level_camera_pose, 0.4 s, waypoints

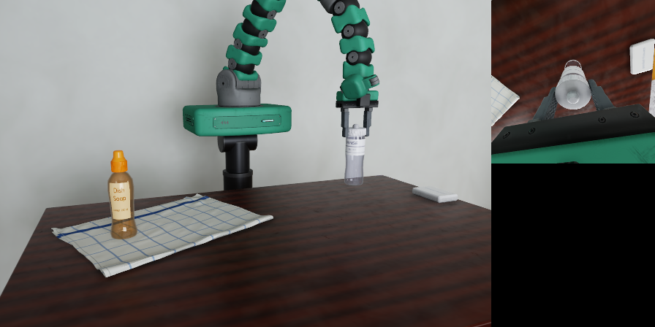R 321 139 1141, 0 100 0, 97 0 24, 56. Camera 347, 0 20 98, 100 1 0
R580535535500600500597500524056

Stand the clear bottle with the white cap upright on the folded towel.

R543535522499600499600501509053
